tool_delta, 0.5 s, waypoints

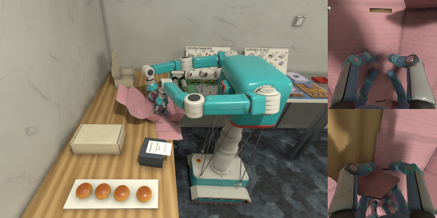R -48 648 1036, 21 98 3, 85 -17 -49, 37, tips 0 -26 123, 26 0 123, 0 25 123, -25 0 123. L -8 675 898, -15 99 -1, -61 -10 -79, 35, tips 0 25 123, 24 0 123, 0 -24 123, -24 0 123. Base. Camera 692, 2 59 81, 100 -3 0

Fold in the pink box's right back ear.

R500499500500500500485t500508500i491500500m500491500r509500500 L504497512500501500511t500500500i511500504m500488504r500500501 B500500500
